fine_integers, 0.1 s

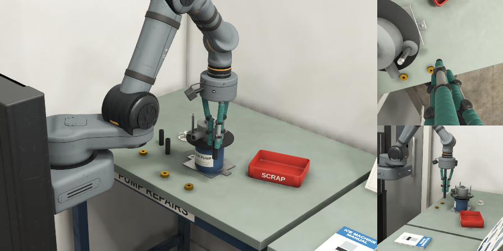R 504 -82 144, -1 0 -100, 46 -89 -1, 14. Base. Camera -686 -1116 912, 66 63 -42, 70 -72 2
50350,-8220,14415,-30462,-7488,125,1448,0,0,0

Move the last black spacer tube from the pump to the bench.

48607,-9811,9000,-30459,-7486,75,1168,-1,8,0
